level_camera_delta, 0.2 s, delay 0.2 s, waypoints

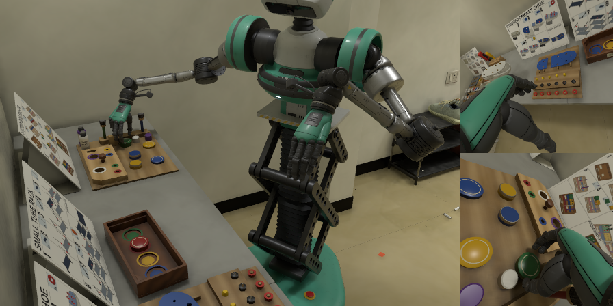R -449 794 1682, -1 100 1, -34 1 -94, 56, tips 15 12 124, 24 83 126, 6 83 125, -10 40 66, -21 39 59. L 177 530 954, 0 100 0, 56 0 83, 96, tips 15 12 123, 21 -106 124, 4 -106 125, -12 -107 122, -28 -104 102. Base. Camera 844, 0 46 89, 100 1 0

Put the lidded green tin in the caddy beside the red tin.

R501512500500500500508t500495500i500503499m500503500r500500500l500500500 L501500499500500500500 B500500500
